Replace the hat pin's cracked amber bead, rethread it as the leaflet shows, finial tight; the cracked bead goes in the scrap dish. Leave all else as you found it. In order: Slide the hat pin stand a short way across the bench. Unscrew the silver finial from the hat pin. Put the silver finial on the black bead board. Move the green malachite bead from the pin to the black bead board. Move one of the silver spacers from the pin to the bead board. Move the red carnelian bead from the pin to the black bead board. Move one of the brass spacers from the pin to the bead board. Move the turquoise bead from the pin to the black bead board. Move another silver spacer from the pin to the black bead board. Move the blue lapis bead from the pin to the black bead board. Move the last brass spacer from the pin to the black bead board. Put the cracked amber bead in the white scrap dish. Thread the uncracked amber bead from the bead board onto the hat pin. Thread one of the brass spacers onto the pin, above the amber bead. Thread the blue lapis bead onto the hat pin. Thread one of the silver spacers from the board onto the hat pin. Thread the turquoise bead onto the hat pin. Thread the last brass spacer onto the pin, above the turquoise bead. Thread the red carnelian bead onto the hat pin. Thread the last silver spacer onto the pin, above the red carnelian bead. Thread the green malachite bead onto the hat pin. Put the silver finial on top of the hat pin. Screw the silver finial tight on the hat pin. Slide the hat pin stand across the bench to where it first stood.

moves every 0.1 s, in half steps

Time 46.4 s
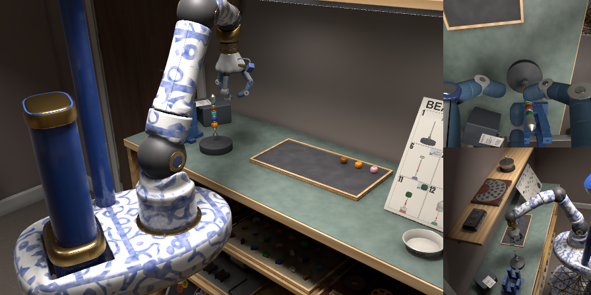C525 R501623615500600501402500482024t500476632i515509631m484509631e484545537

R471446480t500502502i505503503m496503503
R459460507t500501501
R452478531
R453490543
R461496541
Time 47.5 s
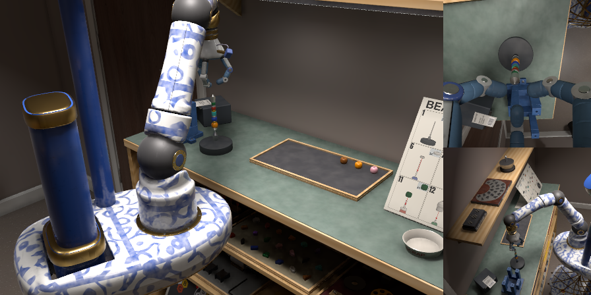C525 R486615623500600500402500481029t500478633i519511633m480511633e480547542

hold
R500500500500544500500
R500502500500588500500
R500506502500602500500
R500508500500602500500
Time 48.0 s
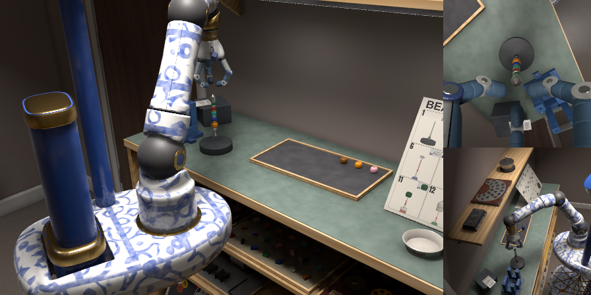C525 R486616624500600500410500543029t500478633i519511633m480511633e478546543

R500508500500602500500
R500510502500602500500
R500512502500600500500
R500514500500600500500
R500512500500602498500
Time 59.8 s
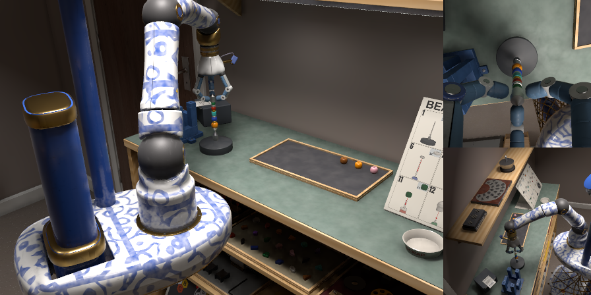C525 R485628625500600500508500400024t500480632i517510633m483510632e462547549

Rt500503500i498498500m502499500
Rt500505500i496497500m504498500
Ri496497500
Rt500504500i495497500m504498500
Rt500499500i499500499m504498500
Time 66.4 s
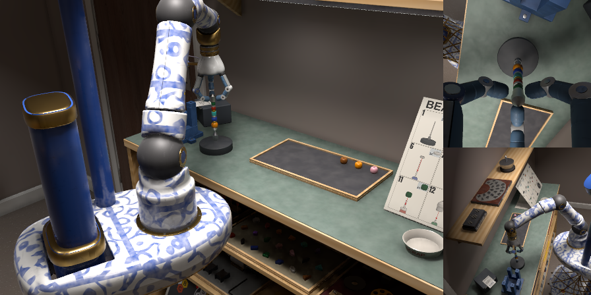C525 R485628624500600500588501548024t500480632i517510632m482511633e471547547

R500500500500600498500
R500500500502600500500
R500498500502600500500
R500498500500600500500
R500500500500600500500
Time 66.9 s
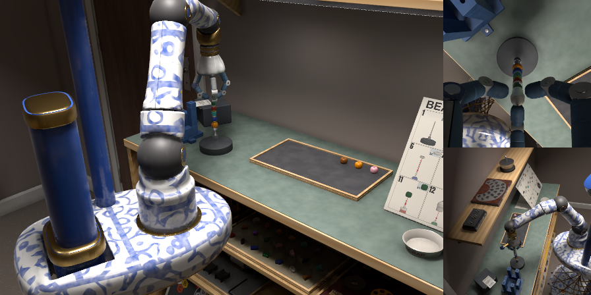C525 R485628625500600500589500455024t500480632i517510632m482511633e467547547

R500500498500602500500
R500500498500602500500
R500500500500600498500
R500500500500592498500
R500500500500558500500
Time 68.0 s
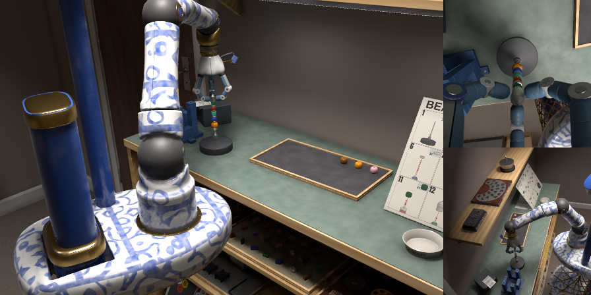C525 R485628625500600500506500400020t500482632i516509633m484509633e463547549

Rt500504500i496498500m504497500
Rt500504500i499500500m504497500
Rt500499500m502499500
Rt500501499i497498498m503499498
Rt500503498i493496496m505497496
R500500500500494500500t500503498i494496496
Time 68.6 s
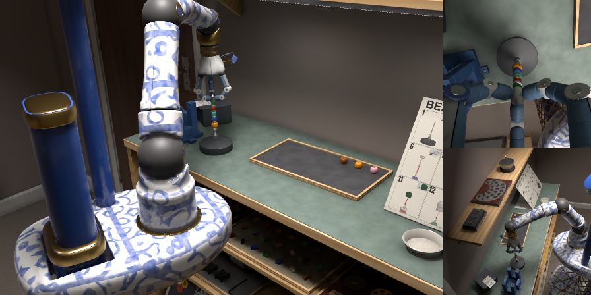C525 R485628625500600500507500400014t500485632i513508633m488507633e463547548

R500500500500456500500
R500500500500418500500m504498497
R500498500500402500500t500503498m505498497
R500498500500398500500i494496496m506498496
R500498500500396500500t500504498m506497496
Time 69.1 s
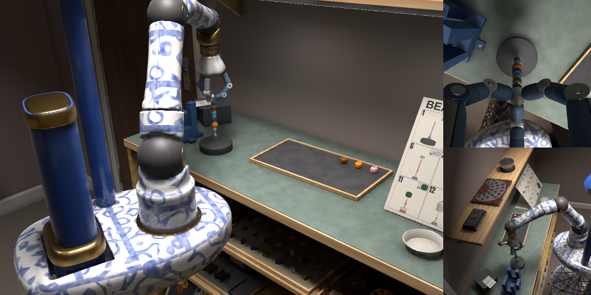C525 R485628625500600500578500437013t500485632i513508632m488507632e466547548

R500498500500396500500t500504497m507497495
R500498500500398500500e508500499
R500498500500400500500i494495496
R500498500498398500500
R498498500498398500500
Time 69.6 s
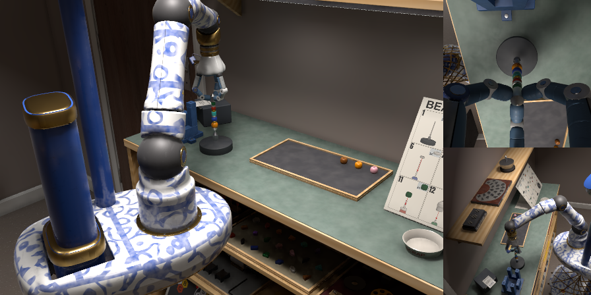C525 R486628625500600500595500530013t500485632i513507632m488507632e469547547

R498498500500398502500
R498498500500398502500
R498498500500398500500
R498498500500398500500
R498498500500398500500
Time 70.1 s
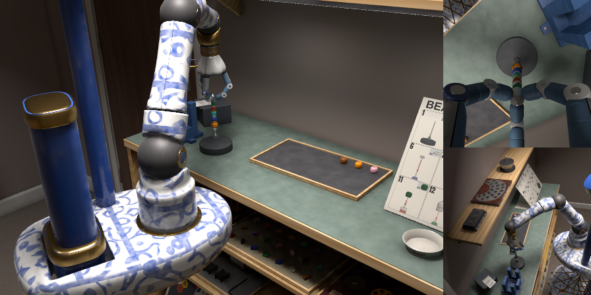C525 R486628625500600500527500596013t500485632i513507632m487507632e473547546

R498498498498398500500
R498500498498396500500
R498500498500396500500
R500498498500398500500
R500498498500398500500
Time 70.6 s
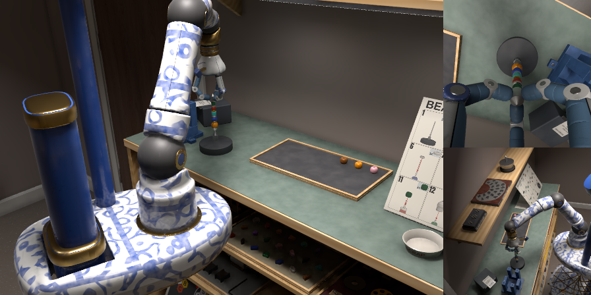C525 R486628625500600500434500575013t500485631i512507632m487507632e478548545

R500500498500398500500
R500498498500398500500
R498498498500398500500
R500500498500398500500
R500500498498396500500
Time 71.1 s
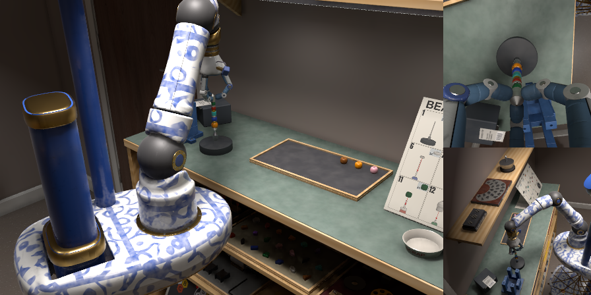C525 R486628625500600500401500487013t500485631i512507632m487507632e483549544

R500498498500398500500
R500498498500398500500
R500498498500400500500
R500500500500398500500
R500498500500406500500
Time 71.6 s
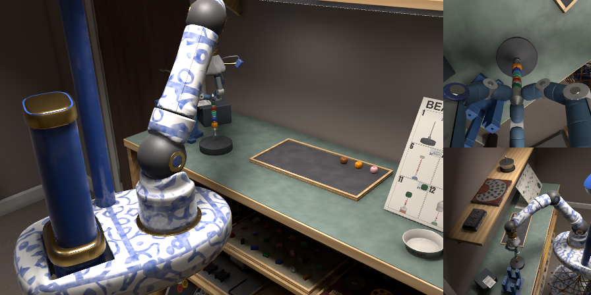C525 R486628624500600500456500410013t500485631i513507632m488507632e489551544

R500498500500442500500
hold
Rt500503499i495496496m505497497
Rt500502499i496497497m504498498
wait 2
Rt500501500i498498499m502499499
R500500500500502500500t500501500i499500500m501500500
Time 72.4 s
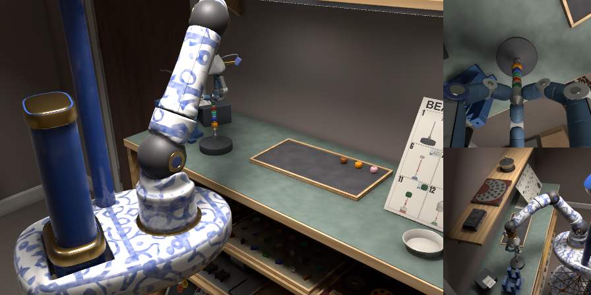C525 R486628624500600500472500404014t500485632i513507633m488507632e490551544

Rt500499500i501500500m499500500
R500500500500510500500t500498500i501501500m498501500
R500500500500548500500t500497499i502501499
R500500500500588500500t500497500i502501500m497501500
R500500500500604500500i503502500m497501500
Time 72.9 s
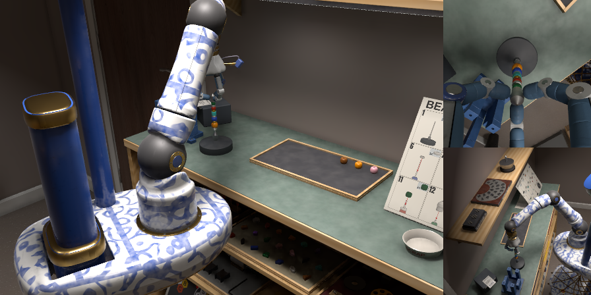C525 R486628625500600500439500421019t500481632i515508633m485508632e488550544

R500500498500608500500m497502500
R500498500500608500500t500499500
R500500500500608500500
R500500500500608500500
R500498498500608500500
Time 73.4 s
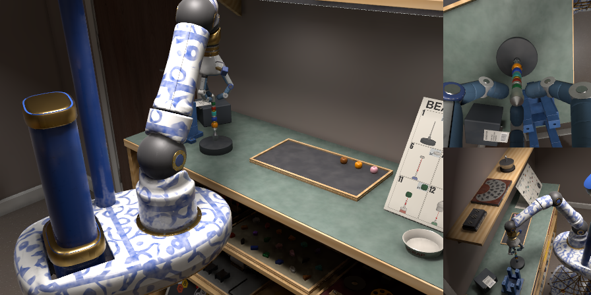C525 R486628625500600500401500512024t500480632i517510633m482510633e482548545

R500498498500606500500
R500500500500606500500
R500500502500608500500
R500500500500608500500
R500500500500608500500
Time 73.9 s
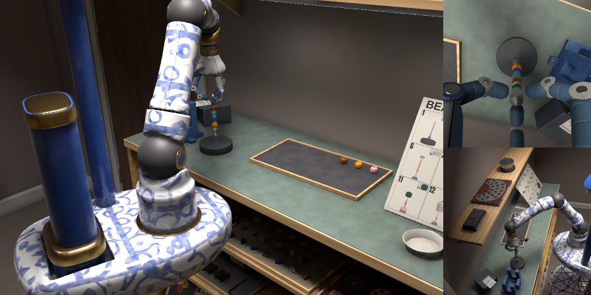C525 R486628625500600500460500591024t500480632i518510633m482510633e477547545

R500500500500608500500
R500500500500608500500
R500498498500608500500
R500498498500608500500
R500500500500608500500
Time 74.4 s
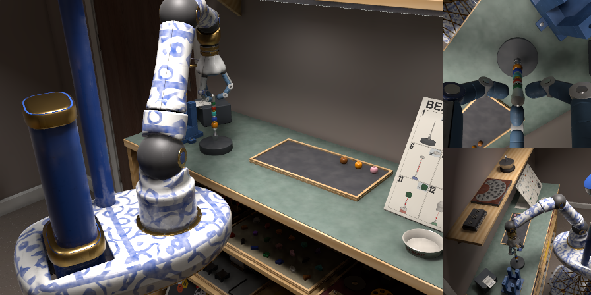C525 R485628624500600500559500581024t500480632i518510633m482510633e473547546

R500500500500608500500
R500500500500608500500
R500498500500606498500
R500498500500608498500
R500500500500608500500
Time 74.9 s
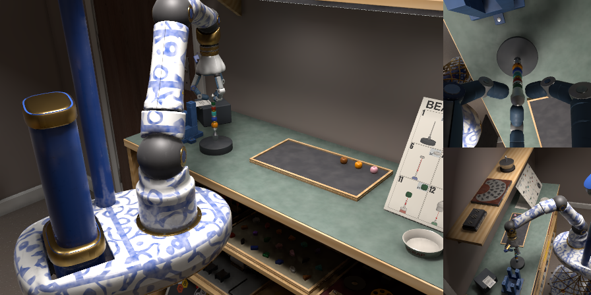C525 R485628625500600500600500491024t500480632i518510633m482510633e468547547

R500500500500608500500
R500500500500606500500
R500500500500606498500e476500504
R500500500500608498500
R500500500500602500500
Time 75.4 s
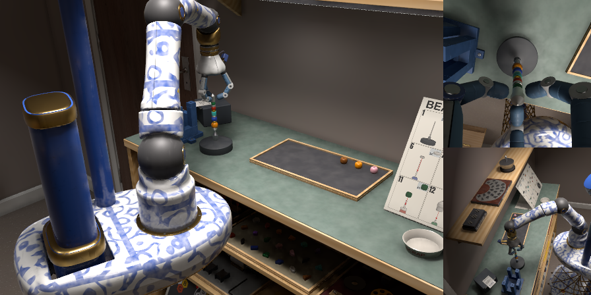C525 R485628625500600500542500409024t500480632i518510633m482510633e463547549

R500500498500560500500
R500498498500520498500
R500498500
R500500500500500500500
Rt500503501i497499500m503499500
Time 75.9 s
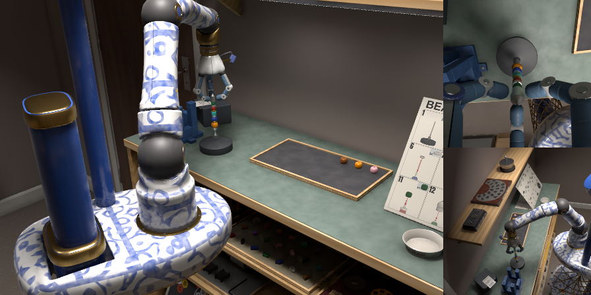C525 R485628625500600500516500401024t500480632i518510633m482510633e462547549

Rt500505501i495497500m504498500
Rm504498500
Rt500504500i495497500m504497500
Rt500499499i500500499m504497500
R500500500m504497500
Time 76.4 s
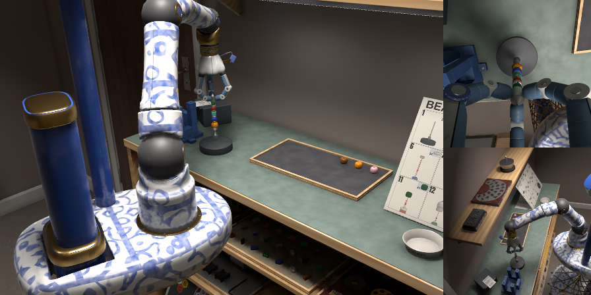C525 R485628625500600500516500401016t500483633i514508633m487507633e462547549

Rt500502498i496498497m502499498
Rt500505498i493496496m504498496
R502500500500492500500t500504499i494497497m502499497
R500500500500454500500m504498498
R500500500500414500500t500503498i495496497m505498497
R500500500500394500500t500504498i494495496
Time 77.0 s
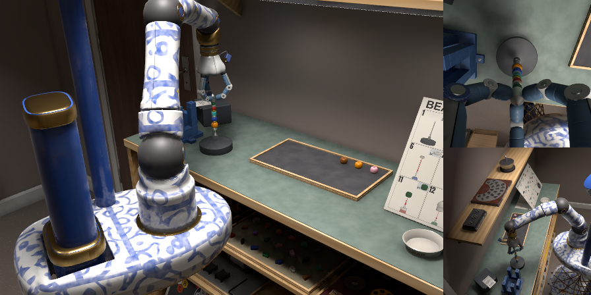C525 R485628625500600500549500413014t500485632i513508632m487507632e464547548

R500500500500392500500m506497496
R500498500500390502500t500504498i493494496m507497496
R500498500500392502500t500505497i493494495m508497495
R500500500500392500500
R498500500500392500500
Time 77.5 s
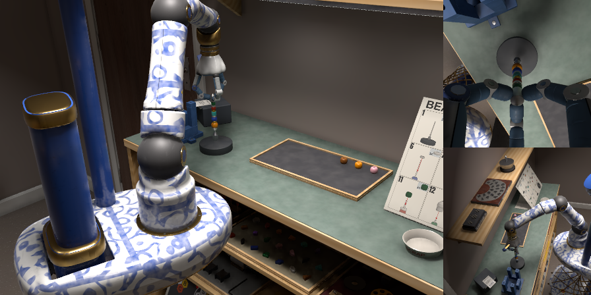C525 R486628625500600500600500499013t500486632i512508632m488506632e468547547

R498500500500392500500
R500500500500392500500
R500498500498394500500
R498498500498392500500
R498500500500392502500
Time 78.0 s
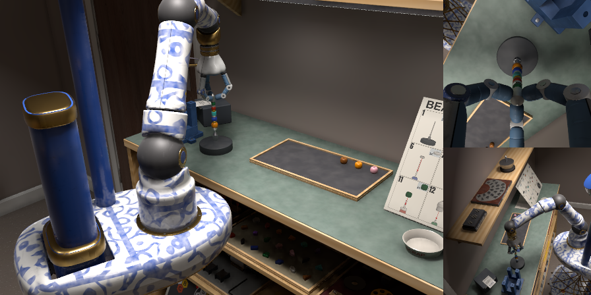C525 R486628625500600500552500585013t500486632i512508632m488507632e473547546

R498500500500392502500m507498496
R498500500500390500500
R498500500500392500500
R498500498500394500500
R498500498500392500500
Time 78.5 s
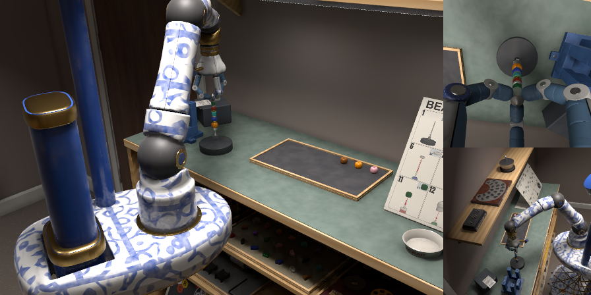C525 R486628625500600500453500588013t500486632i512508632m487507632e477547545

R498500498500392500500
R498500500500392500500
R500500498500390500500
R500500498500394500500
R498500498500394500500
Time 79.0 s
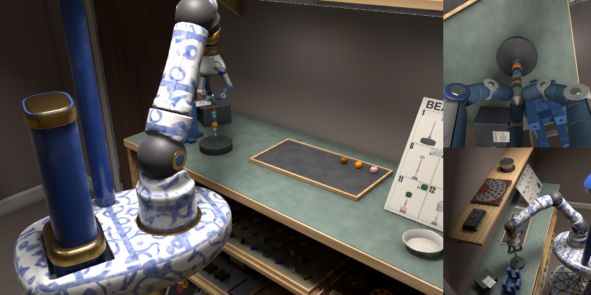C525 R486628625499600500400499504013t500486632i512508632m487507632e483548545

R500500498500392500500
R500500498500392498500e512504499
R500500498500392498500
R500498498500392500500
R500498500500400502500
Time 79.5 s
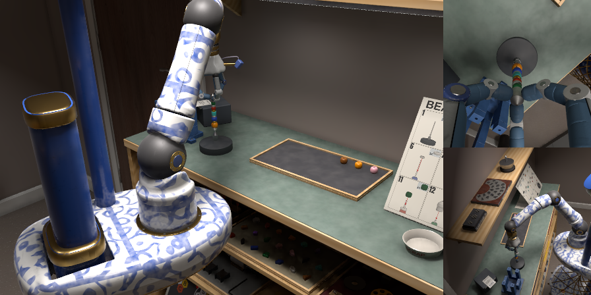C525 R486628625500600500447500415013t500485632i512508632m488506632e488550544

R500500500500440500500
R500500498500480500500
Rt500504498i494496496m506499497
R500498500500500500500t500503498i495496497m505500498
hold
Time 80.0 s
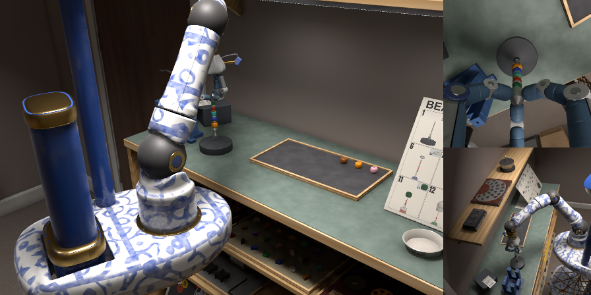C525 R486628625500600500472500404013t500485632i512508633m488507632e490551544

Ri496497497m504500498
R500500498500502500500t500501499i498499499m501500499
R500500498500504500500t500499500i500500499m499500500
Rt500499500i501501500
R500500500500508500500t500498500i502501500m498501500
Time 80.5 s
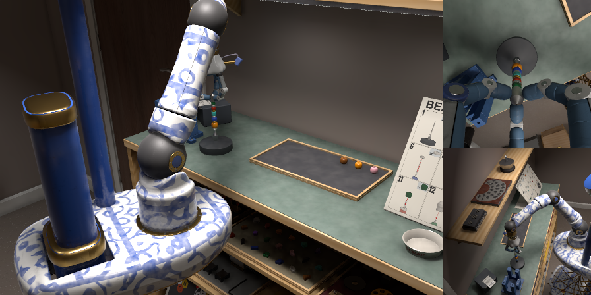C525 R486628624500600500470500405016t500484632i514509633m486507633e489551544

R500500500500546500500t500498500i502501500
R500500500500588500500t500496500i503502500m496502500
R500500500500604500500t500497500m497502500
R500498500500606500500i502501500
R500498500500608500500
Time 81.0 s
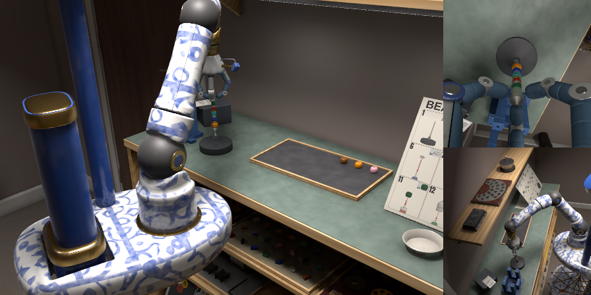C525 R486628624500600500408500461024t500480632i517511633m483509633e485549544

R500500500500608498500i501500500
R500500500500608498500m500501500
R498500500500608500500
R500500498500608500500
R500498500500608500500
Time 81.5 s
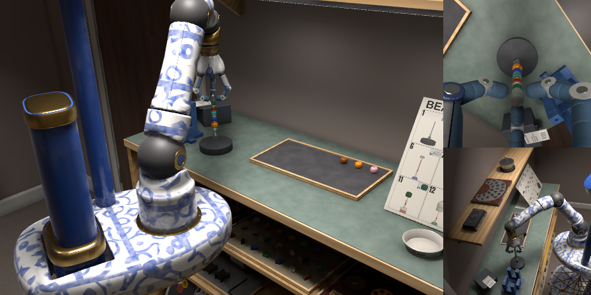C525 R486628624500600500420500560025t500479632i517510633m483510633e479548545

R500498500500608500500
R500500500500606500500
R500500500500606500500
R500500500500606500500
R500500500500608500500
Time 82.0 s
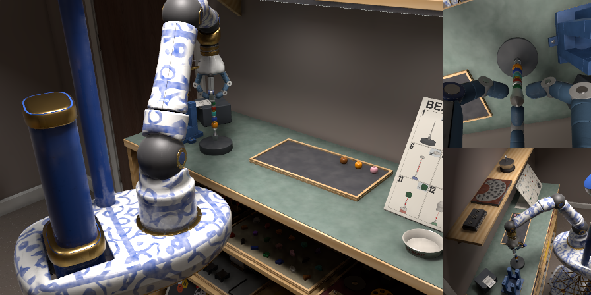C525 R485628625500600500511500599025t500479632i517511633m483510633e475547546

R500500500500606500500
R500498500500606500500
R500498500500608498500
R500500498500608498500
R500500498502606500500
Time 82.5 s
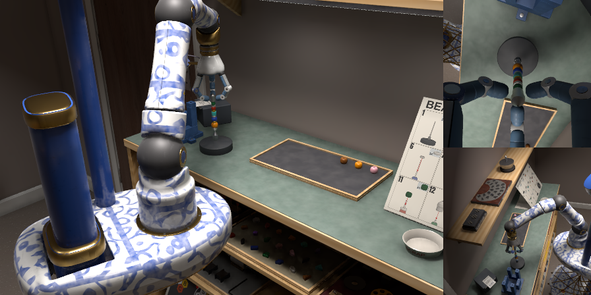C525 R485628624500600500591500541025t500479632i517510633m483510633e470547547

R500500500502608500500
R500498500500608500500
R500500500500608500500
R500500500500606500500
R500500500500608500500
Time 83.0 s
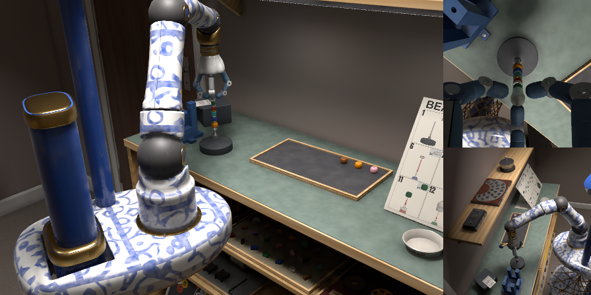C525 R485628625499600500582500442025t500479632i517510633m483510633e466547547

R500500500500608498500
R500500498500608498500
R500498498500600500500
R500498500500562500500
hold
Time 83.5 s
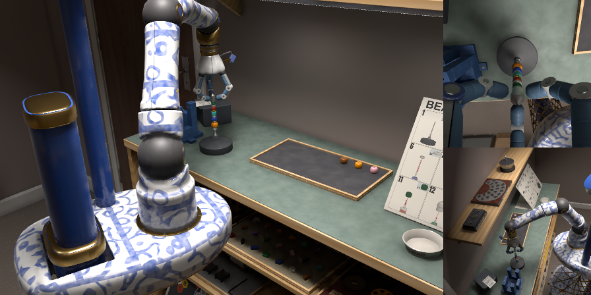C525 R485628625500600500516500401025t500479632i517511633m483510633e463547548

hold
hold
Rt500505501i495497500m504497500
hold
Rt500505500m504497500
Rt500505500i499499500m505497500
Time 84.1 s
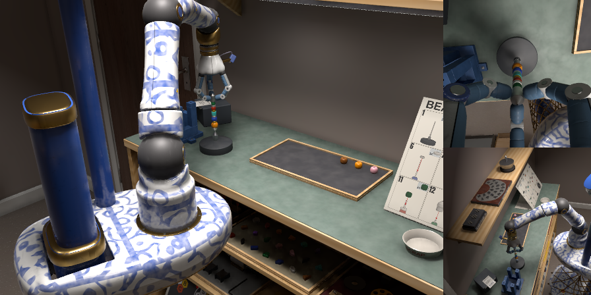C525 R485628625500600500516500401016t500484633i514508633m486508633e463547548

Rt500500499m505497500
Rt500500499i497498498m502499499
Rt500502497i494496496m503498496
Rt500504497i493496495m504498495
R500500500500476500500i494496496
R500500500500432500500m504498497
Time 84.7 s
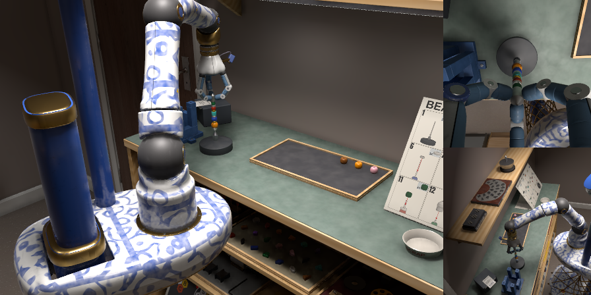C525 R485628625500600500524500403014t500485632i513508632m488507632e463547548

R500498500500402500500
R500498500500394500500t500504498i494496496m505497497
R500500500500392500500i494495496m506497496
R500500500500392500500i493495496m507497496
R498498500498392502500t500504498
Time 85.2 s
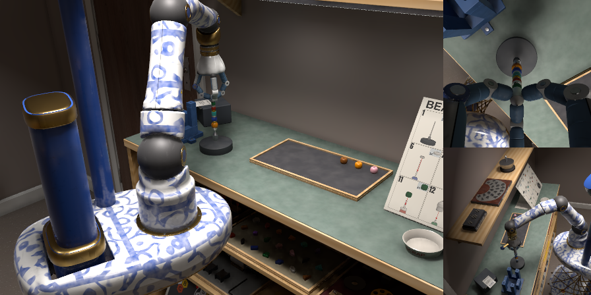C525 R486628625500600500597500477013t500485632i512508632m488507632e467547547

R498498500498392502500
R500500500500392500500i493494495
R498500500500392500500
R498500500500392500500
R498500500500392502500
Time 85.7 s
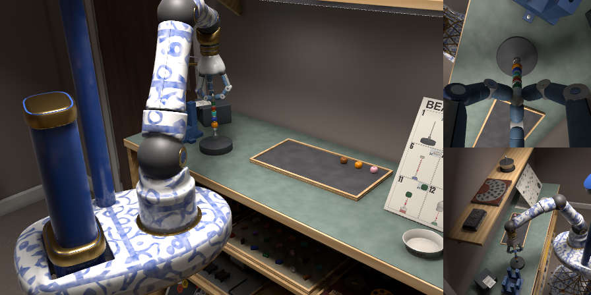C525 R486628625500600500568500573013t500485632i512508632m488507632e472547546

R498500500500392500500e508502499
R500500500500392500500
R498500498498392500500
R500500498498392500500
R500500500500392500500
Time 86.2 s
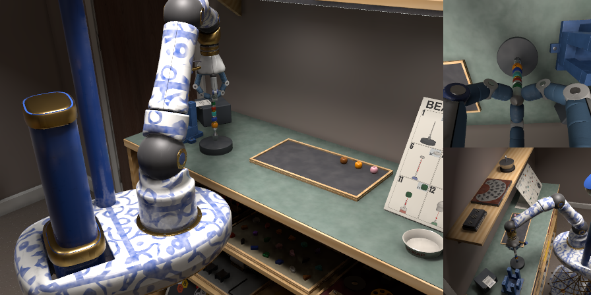C525 R486628625500600500472500596013t500485632i512507632m488507632e475547546

R498500500500392500500
R500500498500392500500
R500500498500392500500
R500500498500392500500
R500500498498390500500
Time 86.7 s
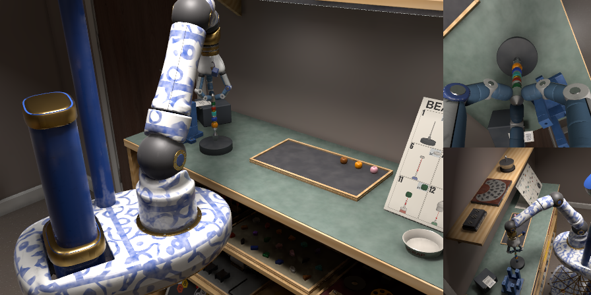C525 R486628625500600500403500524013t500485632i512507632m488507632e480548545

R500500500498392500500
R500500500500394500500
R500500498500392500500
R500500500500392500500
R500500500500390502500
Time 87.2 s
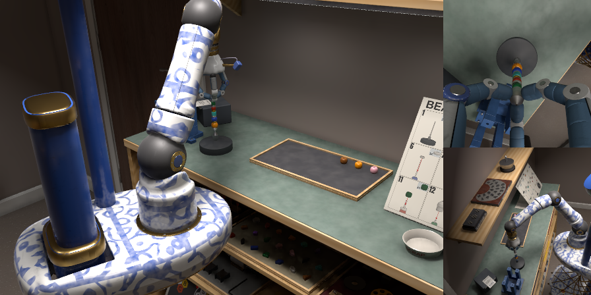C525 R486628625500600500430500428013t500485632i512507632m488507632e486550544

R500500498500392502500
R500500500500418500500
R500500500500464500500
R500500500500492500500
hold
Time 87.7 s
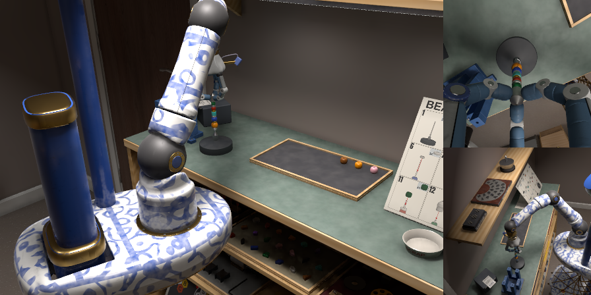C525 R486628624500600500472500404013t500485632i512507632m488507632e490551544

hold
R500496500
R500492500
R500490500
R500490500i494495495m506496496
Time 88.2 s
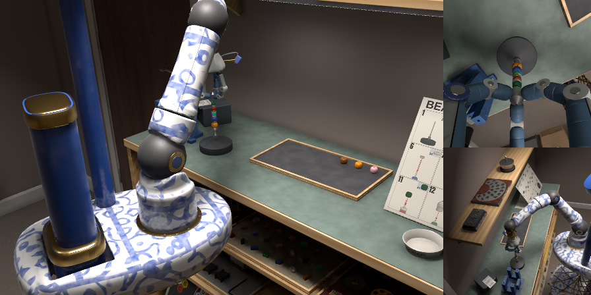C525 R486626624500600500471500404013t500485632i512507632m488507632e490551544

R500492500
hold
hold
hold
R506502494500516500500
R515504491500532500500
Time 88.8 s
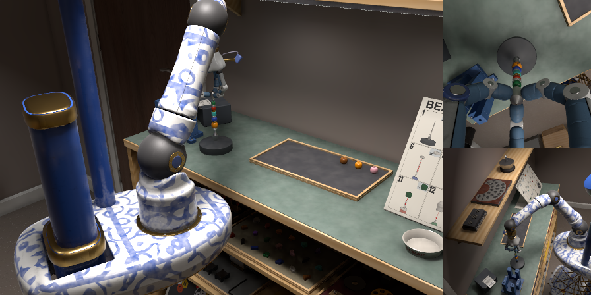C525 R486626624500600500467500406013t500485632i513507632m488506632e489551544

R521508487500536500500
R529512484500536500500
R538514479500536500500
R544516475500538500500
R546518473500536500500
